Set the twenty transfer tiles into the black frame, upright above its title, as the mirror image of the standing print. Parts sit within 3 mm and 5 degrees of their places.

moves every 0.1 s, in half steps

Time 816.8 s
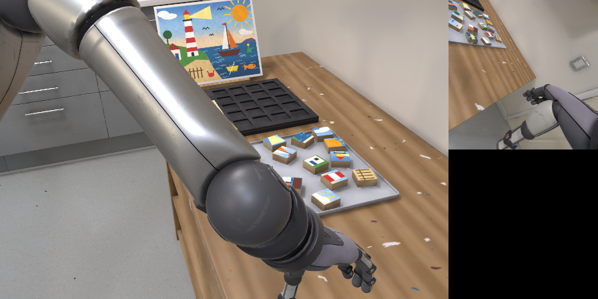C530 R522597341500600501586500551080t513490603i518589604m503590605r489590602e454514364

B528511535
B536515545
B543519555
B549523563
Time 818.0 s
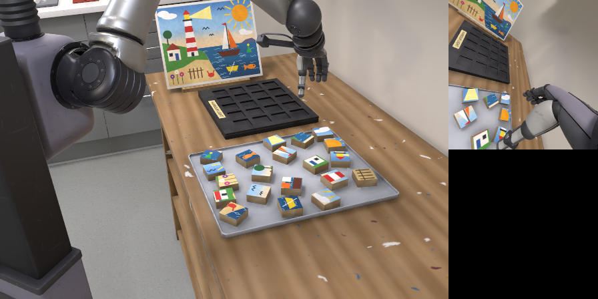C530 R541597496500600500542500591080t513490603i518589604m503590605r489590602e472514472

B548521562
B541519553
B534515543
B525511533
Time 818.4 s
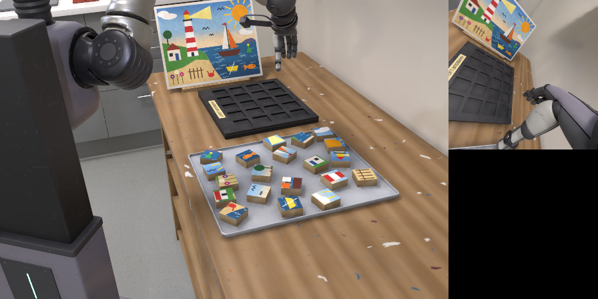C530 R531597534500600500528500596080t513490603i518589604m503590605r489590602e465514503

B517507522
B508503510
hold
hold
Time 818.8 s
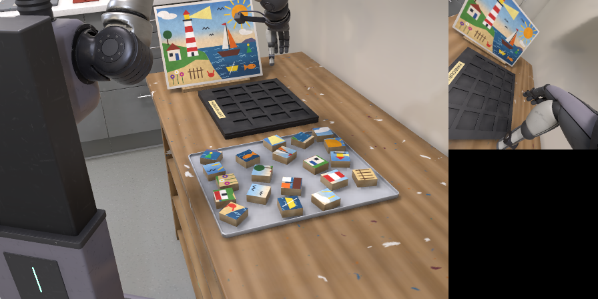C530 R529597541500600500526500597080t513490603i518589604m503590605r489590602e463514510

hold
hold
hold
hold
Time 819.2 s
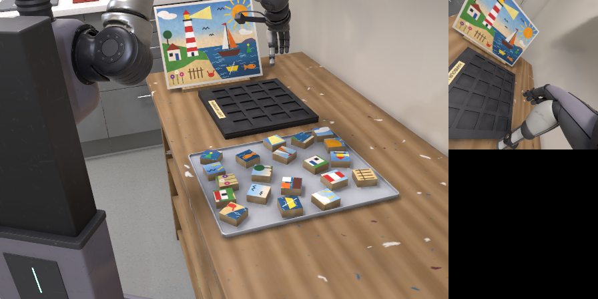C530 R529597541500600500526500597080t513490603i518589604m503590605r489590602e463514510

hold
E499501
E486514
E459542
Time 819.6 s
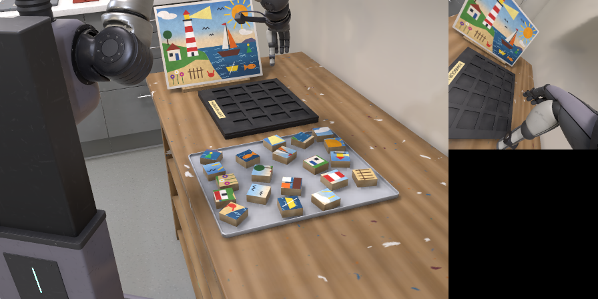C530 R529597541500600500526500597080t513490603i518589604m503590605r489590602e463514510

E425576
E398603
E388613
E398603
